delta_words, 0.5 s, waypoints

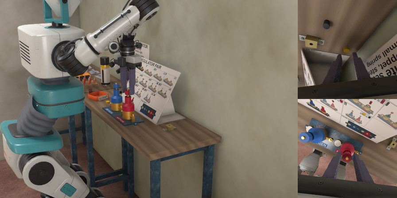R -94 491 1572, 0 100 0, 73 0 -68, 38. L -62 589 1940, 50 81 -30, 52 -1 86, 33. Base. Camera 629, 0 32 95, 100 0 0

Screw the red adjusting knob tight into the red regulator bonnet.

R right 0 ccw 59 L right 0 B500500500
